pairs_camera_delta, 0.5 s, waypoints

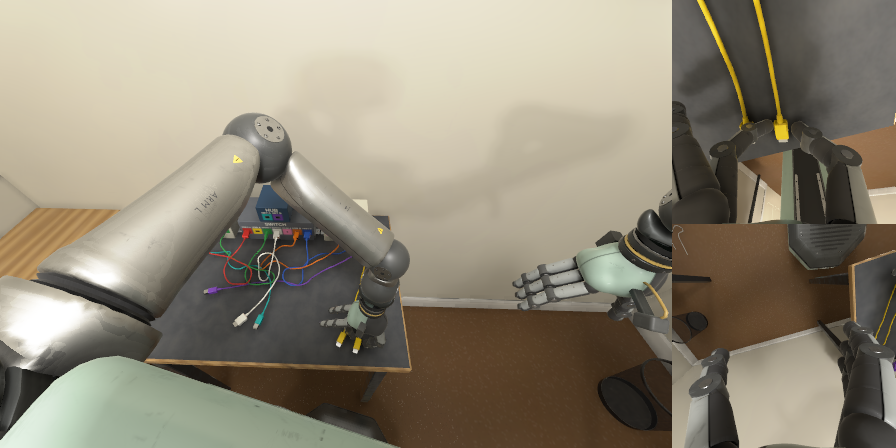R 413 140 449, 0 67 74, -97 -19 17, 126, tips 0 -75 145, 23 74 147, 0 74 147, -23 74 147. L 63 297 654, -11 77 63, 86 39 -32, 20, tips 0 18 144, 23 -103 129, 0 -20 147, -23 -103 129. Base. Camera 704, 0 -67 -75

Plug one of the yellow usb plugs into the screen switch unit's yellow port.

R: position x=+1 y=+0 z=+1 index index_x=+0 index_y=+0 index_z=+0 middle middle_x=+0 middle_y=+0 middle_z=+0 ring ring_x=+0 ring_y=+0 ring_z=+0 | L: position x=+1 y=+2 z=+7 rotation rx=+0.1 ry=-0.3 rz=+0.0 grip=-20 thumb thumb_x=+0 thumb_y=-4 thumb_z=+1 index index_x=+0 index_y=+0 index_z=+0 middle middle_x=+0 middle_y=+7 middle_z=+0 ring ring_x=+0 ring_y=+0 ring_z=+0 | base forward=+0 left=+0 turn_left=+0.0
